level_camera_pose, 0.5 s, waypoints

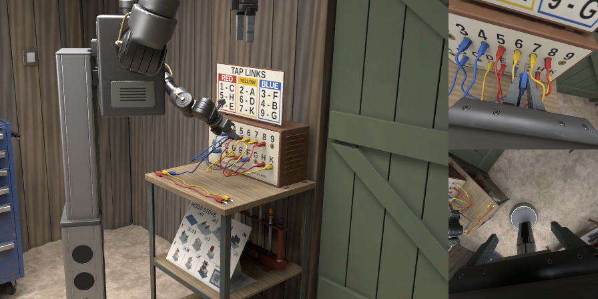R 61 66 1544, 0 100 0, 21 0 -98, 110. L 46 496 2088, 59 63 50, 65 0 -76, 17. Base. Camera 1510, 0 26 97, 100 -2 0
R515517636500600500521500402110 L512624772559563550565500424017 B500500500

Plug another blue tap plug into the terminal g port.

R515516636 L515627776558564550566500425000
